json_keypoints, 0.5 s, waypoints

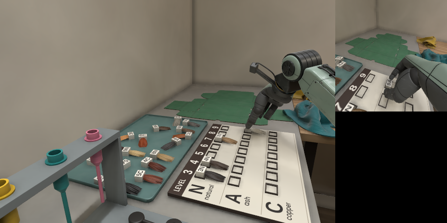R 587 1 856, 27 34 -90, 70 -71 -7, 18, tips 19 30 148, 20 82 150, 8 52 87, -14 48 78. Base. Camera -7 514 1149, 89 -32 -32, -35 -94 -3
{"arm": {"points": [554.7, -39.8, 963.9, 573.8, 14.9, 857.1, 600.0, -12.0, 854.6], "thumb": [19.2, 30.2, 148.4], "index": [20.4, 82.0, 150.1], "middle": [7.8, 52.1, 87.3], "ring": [-13.6, 48.3, 78.0]}, "base": [0.0, 0.0, 0.000]}

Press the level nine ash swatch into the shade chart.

{"arm": {"points": [544.0, -34.6, 926.1, 557.8, 24.7, 821.0, 584.1, -2.2, 816.1], "thumb": [19.4, 30.1, 148.4], "index": [19.4, 82.8, 150.1], "middle": [7.9, 52.1, 89.6], "ring": [-13.6, 48.0, 79.5]}, "base": [0.1, 0.0, -0.001]}
